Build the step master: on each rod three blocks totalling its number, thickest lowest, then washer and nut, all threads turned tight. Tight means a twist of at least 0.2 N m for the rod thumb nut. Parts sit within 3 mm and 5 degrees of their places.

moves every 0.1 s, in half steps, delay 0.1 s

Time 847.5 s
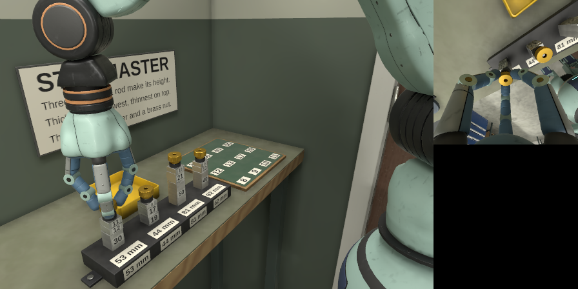C523 R459563349501600500599499483021t500481647i516509647m484509647e530451352

R500500500500614500500
R500500500500620500500t500513494i483493491m515489491
R500498500500620500500
R500498500500620500500
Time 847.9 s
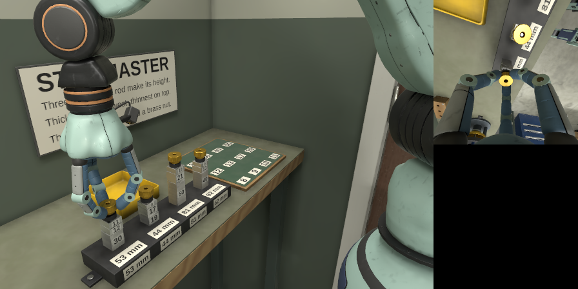C523 R459563349500600500558500419019t500483646i516507646m485510646e530451352

R500500500500620500500
R499500498500616500500
R499498498499618498500i482494491m514488491
R498500501499620498500
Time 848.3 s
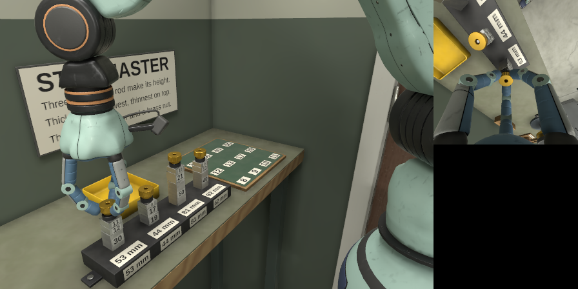C523 R459564349500600500473500404019t500483646i516507646m485510646e530451352

R498500501500620500500
R498498501500620500500
R498500501500618500500
R498500501500618500500
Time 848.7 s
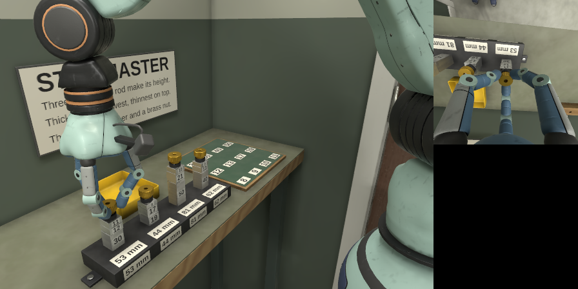C523 R459563349501600500408500461019t500482646i516508646m485509646e530451352

R498500501500618500500
R498500501500618500500
R498500501500618500500
R501500502500618500500i482495491m514488491
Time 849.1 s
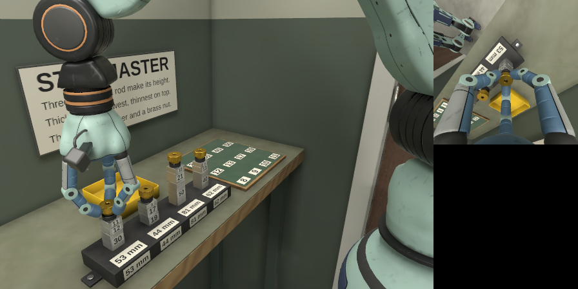C523 R459564349501600500412501547019t500482646i515507646m485509646e530452352

R501500502500620500500
R501500502500618500500
R501500502500618500500
R501500502500618500500
